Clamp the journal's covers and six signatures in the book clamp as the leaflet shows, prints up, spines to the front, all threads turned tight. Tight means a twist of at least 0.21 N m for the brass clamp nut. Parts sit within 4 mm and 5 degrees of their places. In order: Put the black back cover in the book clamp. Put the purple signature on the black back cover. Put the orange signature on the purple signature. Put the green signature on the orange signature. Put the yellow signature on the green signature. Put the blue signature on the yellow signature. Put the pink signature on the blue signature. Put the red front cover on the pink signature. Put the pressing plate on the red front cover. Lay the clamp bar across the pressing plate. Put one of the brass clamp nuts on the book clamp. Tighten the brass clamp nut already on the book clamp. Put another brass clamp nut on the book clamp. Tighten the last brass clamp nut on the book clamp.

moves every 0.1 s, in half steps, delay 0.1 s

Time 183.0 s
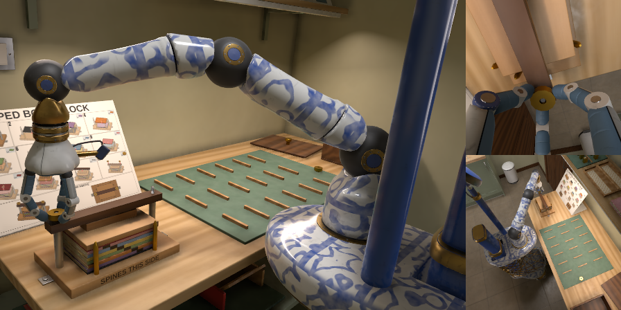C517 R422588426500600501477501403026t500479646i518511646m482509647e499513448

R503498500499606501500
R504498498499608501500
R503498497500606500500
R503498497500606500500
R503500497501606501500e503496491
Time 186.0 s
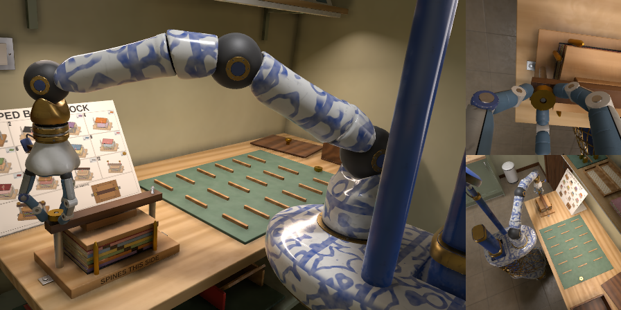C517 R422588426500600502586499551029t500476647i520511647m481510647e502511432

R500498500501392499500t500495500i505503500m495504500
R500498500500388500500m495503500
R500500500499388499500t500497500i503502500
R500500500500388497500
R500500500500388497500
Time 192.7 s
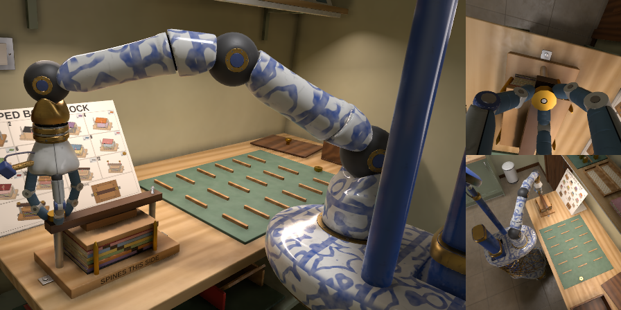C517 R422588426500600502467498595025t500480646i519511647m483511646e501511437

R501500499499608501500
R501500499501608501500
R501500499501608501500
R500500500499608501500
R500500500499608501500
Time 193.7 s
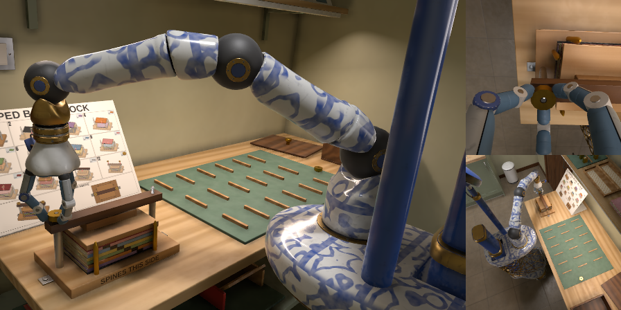C517 R422588426500600501595500532025t500479646i518510647m483510646e502511430

Ri487493494
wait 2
R501500501
hold
Ri486493493
Rt500512495i485492492m513492493
Rt500514494i483491491m515491492
Rt500507497i491495496m508495496
R501500501500498500500t500499500i500500501m501500500
R501500501500488500500i501501500m499501500
R501500501500472500500t500499500i501501500m499501500
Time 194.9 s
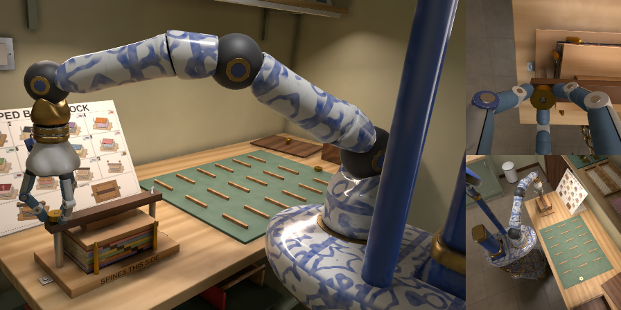C517 R422588426500600501593500536028t500476647i519511647m482510647e502511431

R500500500501446499500t500499500i502501500m498502500
R500498500500416497500t500498500i503501500m498502500
R500498500500398497500t500495500i505503500m495503500
R500500500499392499500t500496499i504502499
R500500500499392499500
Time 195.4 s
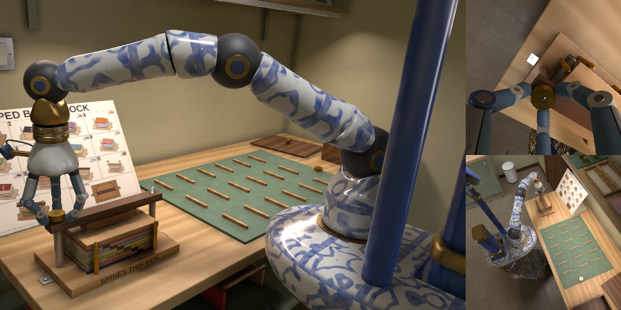C517 R422588426501600502543498590038t500472647i524514647m477513647e501511434

R500498500499390499500m498501500
R500498500500390500500
R500500500500390500500
R500500500500390497500
R500500500500392497500e495504523
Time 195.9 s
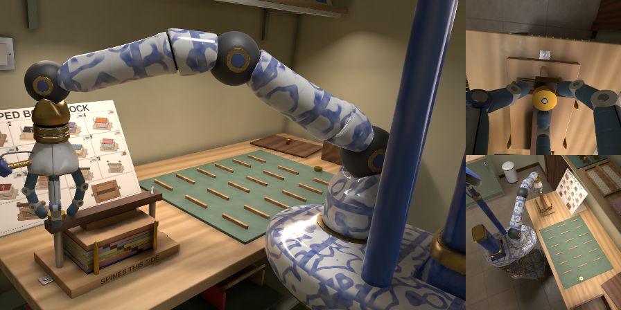C517 R422588426500600502445499584041t500471646i525514646m476514647e501511438

R500498500499390499500
R501498501499390499500
R500500500501392499500
R501500499501390499500
R500500500499390499500
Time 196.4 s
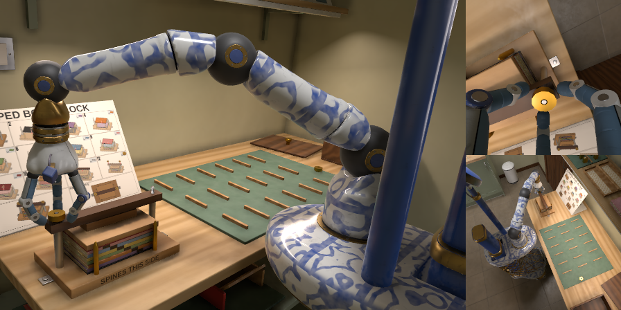C517 R422588426500600502400500496041t500471646i525514646m476514647e500511443

R500500500499392499500
R500500500501390499500
R501500499501390499500
R500498500500414500500
R500498500500456500500
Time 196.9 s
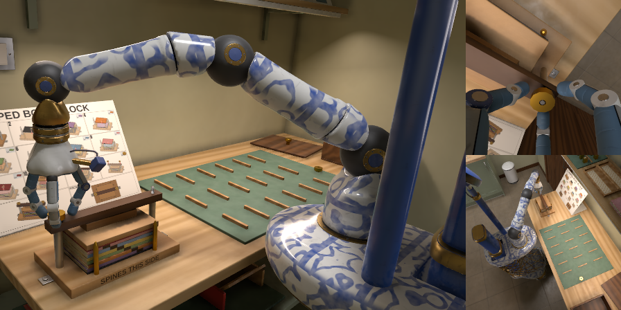C517 R422588426500600502445501417041t500471646i525514646m476514647e499512447

hold
R500500500
hold
Rt500504500i496498500m505498500
hold
Ri496498500m505497500
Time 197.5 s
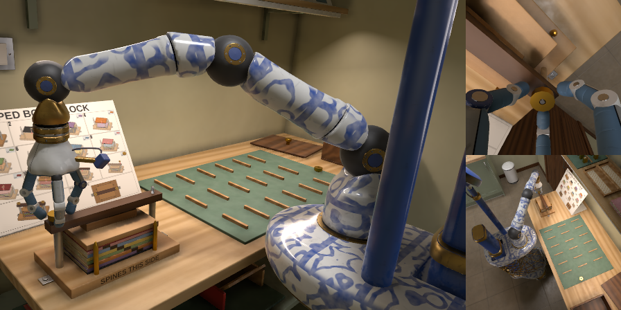C517 R422588426500600502449501414037t500473646i523513646m477513647e499512447

Rt500504500i496498500m505497500
Rt500504500i496498500m500499499
Ri496498500m500500499
Rt500499500i496498500
Rt500504499i495497498m507496498
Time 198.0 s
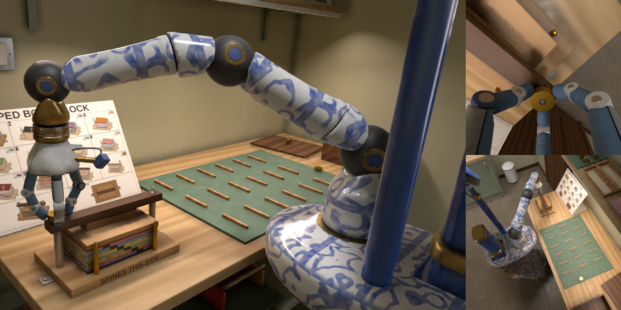C517 R422588426500600502449501414029t500477646i518511647m479512647e499512447

Rt500513495i485491492m518489492
Rt500518492i479487487m523486487
R500500500500524500500
R500500500500566500500
R501498501499596501500t500517492i479488487
R501498501499606501500t500518491i477488486m522484486
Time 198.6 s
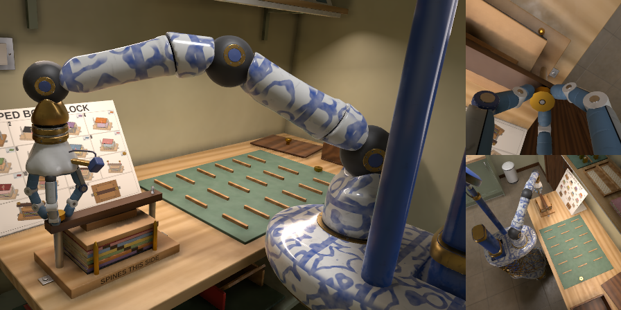C517 R422588426500600501418501442025t500479646i517509646m482513646e500512445

R501498501499606501500t500520489i474486483m525482483
R503498500501606501500t500522488i472485480m527480481
R503498500501606501500
R503498500499606501500
R504498501499608501500
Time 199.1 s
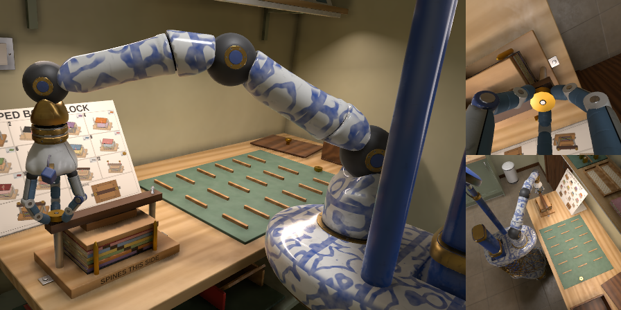C517 R422588426500600501407500536025t500480645i517510646m482513646e500511441

R504498501500608500500
R503498500501608501500
R503498500501608501500i469487480m525479481
R503498500499608501500
R503498500499606501500
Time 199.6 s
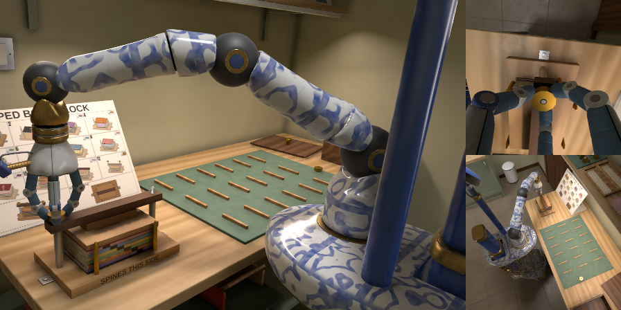C517 R422588426500600501480499598025t500480645i519508646m484513646e501511437

R503498500501584501500
R503498500501542501500i468491481m523477482
R503498500500512500500i466493480m521476482
Rt501521489i466494480m520474482
hold
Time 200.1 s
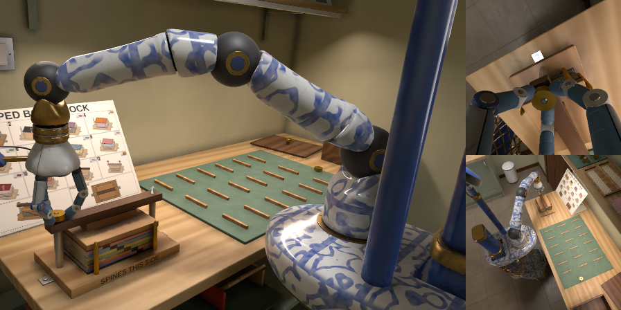C517 R422588426500600501518499598024t500480645i520505646m486515645e501510435

R503498500500518500500t501521489i465495480m519473482
R503498500500550500500
R503498500500556500500t501521489i464496480m519473482
R503498500500532500500
Rt501521489i463497480m519473482
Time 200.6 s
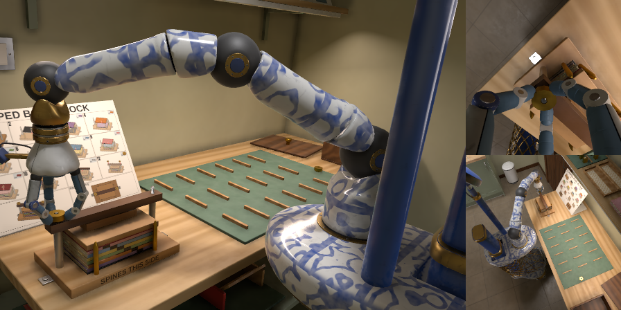C517 R422588426500600501545499589025t500480645i521505646m486513645e502511434

Rt501521489i463498479
Rt501521489m518472482
R501498501500512500500t502521489i462499479
R501498501500530500500t502521489
R503500500500534500500t502522489
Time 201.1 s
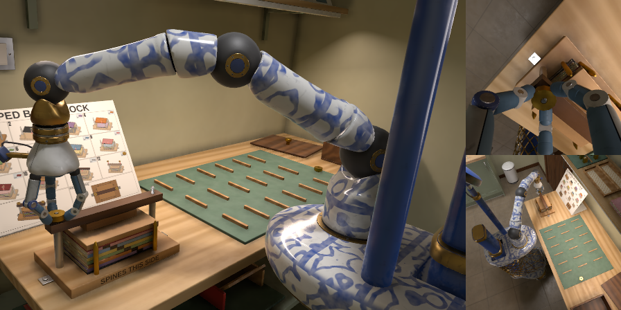C517 R422588426500600501553499585025t500479645i519508646m485512645e502511433

R503500500500522500500t502522489m519472482
Rt502522488
Rt502523488i463498478m519471481
Rt502523488i464499479m520471480
Rt501512495i481495491m512484492
Rt500499500i500499500m501500500
Ri501500500m499500500
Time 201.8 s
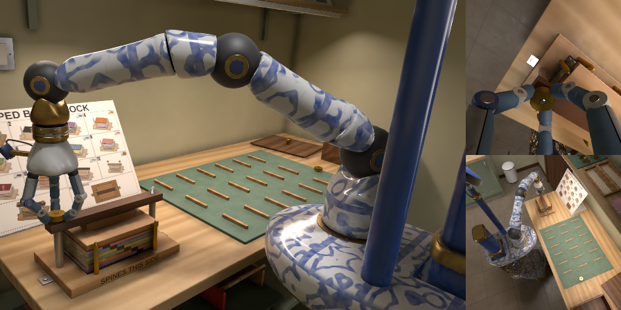C517 R422588426500600501561499580025t500478646i518507646m484513646e502511433

Rt500499500i500502500m498500500
Rt500499500i500502500m497500500
Rt500498500i500503500m497501500
Rt500496499i501504499m497502500
hold
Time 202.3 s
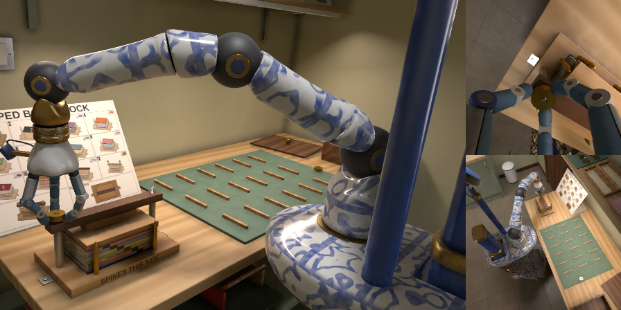C517 R422588426500600501561499579033t500475646i523508647m481514646e502511433

Rt500499500
Rt500501500
Ri501500500m499500500
Rt500500501i501502500m498499500
Rt500499501i501502501m497499501
Ri501502501
Rt500499500i500502501m498499500
R503486503t500497500i502502500m497500500e503494508
R507464510e510482512
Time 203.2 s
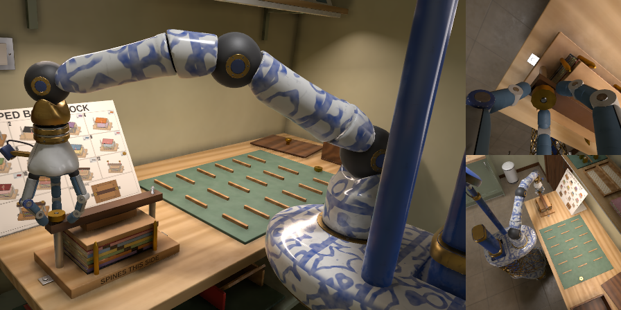C517 R422588426500600501561499579039t500473647i524513647m476514647e502510434

R524458527500494500500m498501500e526458516
R550468552500486500500e542432525
R568482571500478500500
R574492579501470499500
R575498581501466499500
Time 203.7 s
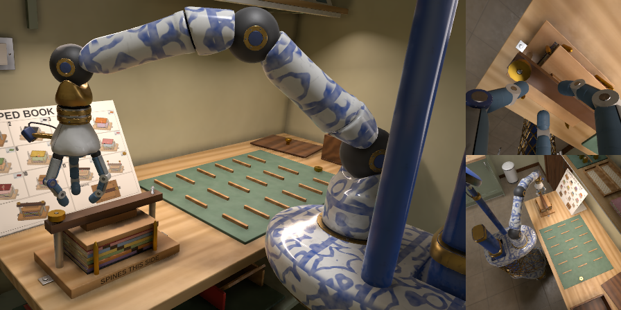C517 R433580438500600501551499586044t500470647i526515646m474515647e513494441

R575498581501468499500
R577498582501468499500
R574500582501466499500
R572500581500466497500
R575500581500468497500
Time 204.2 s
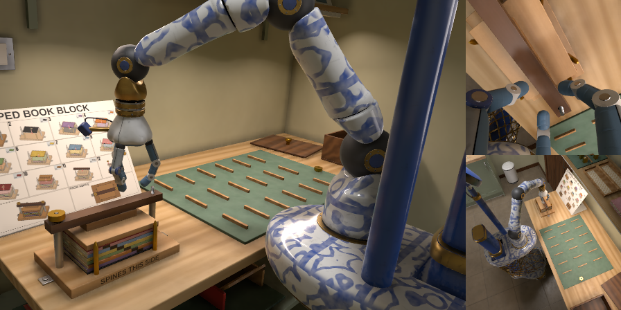C517 R453581460499600501522499598044t500470647i526515646m474515647e528482451

R577500582500468500500
R575502581500466500500
R574504582500466497500
R572506581500468497500
R574506579501468499500
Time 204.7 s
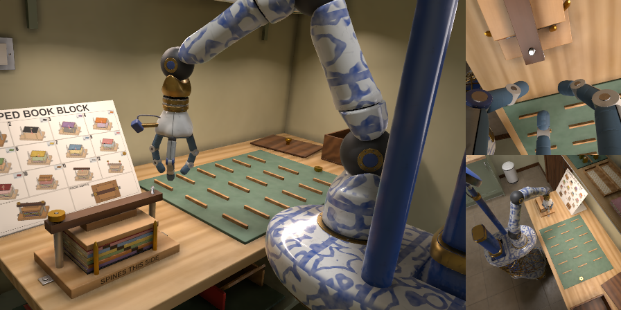C517 R474581482499600500491500600044t500470647i526515646m474515647e541476459

R575508581501466499500
R575510581501466499500
R574512582501466499500
R574512579501468499500
R574512582501468499500
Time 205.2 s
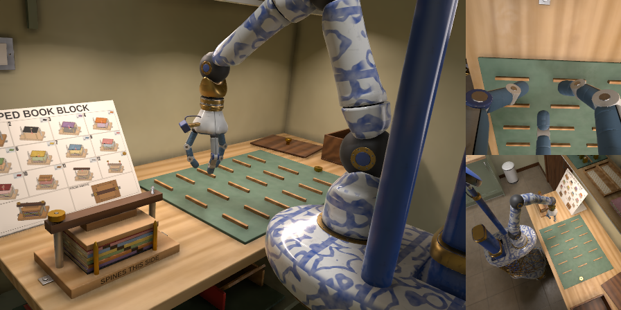C517 R494584503499600500461499592044t500470647i526515646m474515647e548474465

R574510579500466497500
R572510581500466497500
R572512581501468499500
R574512579501468499500
R575512581501466499500
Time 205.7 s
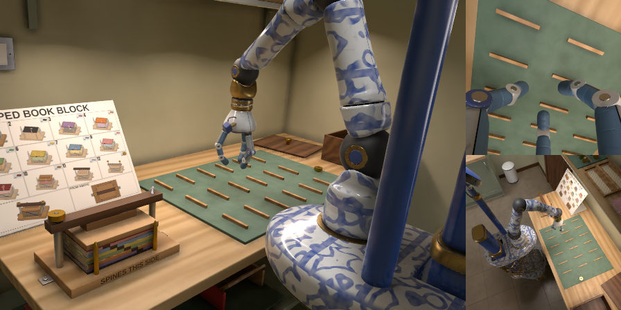C517 R514587525499600500436500577044t500470647i526515646m474515647e552475474

R575512581500466500500
R572510581500466500500
R572510581501466499500
R574512579501466499500
R574512579501468499500
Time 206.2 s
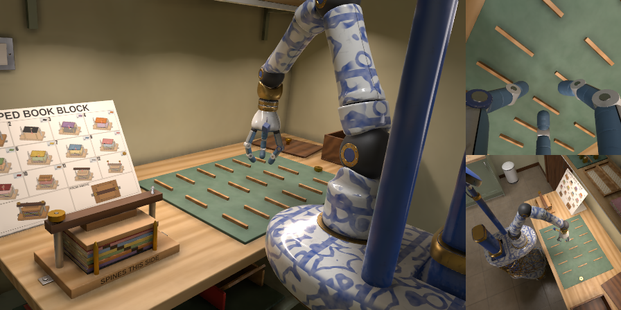C517 R534590547499600499415500553044t500470647i526515646m474515647e557480487

R572512581503468500500
R571512579503468500500
R575512581501466499500
R575510581501466499500
R572510578501468499500
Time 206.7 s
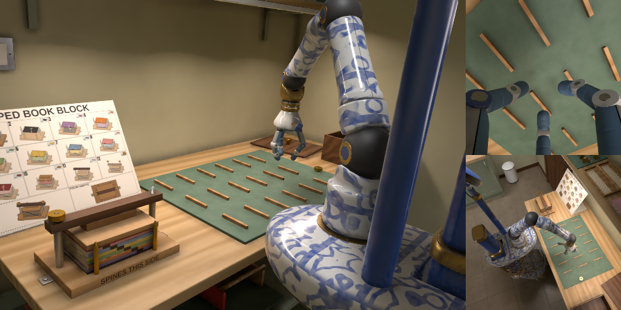C517 R554594568500600499403500524044t500470647i526515646m474515647e564489502

R574512579503468500500
R574512582501468501500
R572512581500468500500
R571512579501468499500
R572512581503468500500
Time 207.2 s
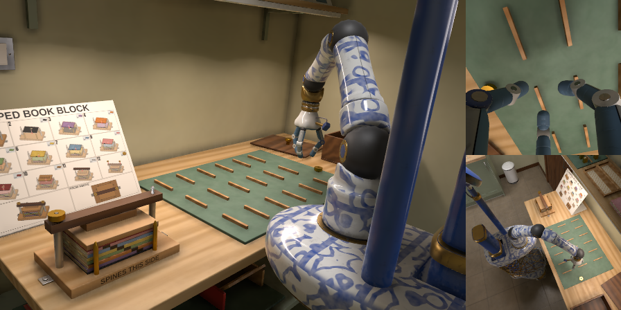C517 R574597590500600499400500494044t500470647i526515646m474515647e575504517

R574516579503470500500
R569522575503474500500
R550528558503484500500
R527536533
R509532514501498499500
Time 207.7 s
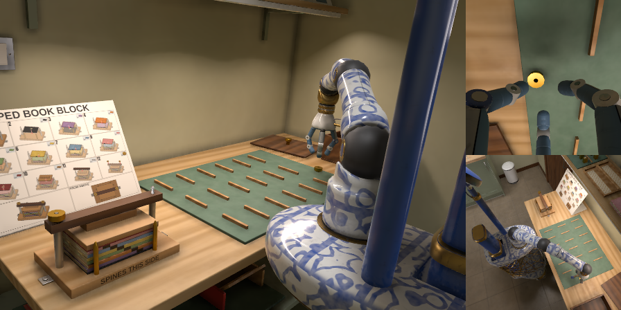C517 R590602608499600499404499473044t500470647i526515646m474515647e583529528

R502516504
hold
hold
hold
hold
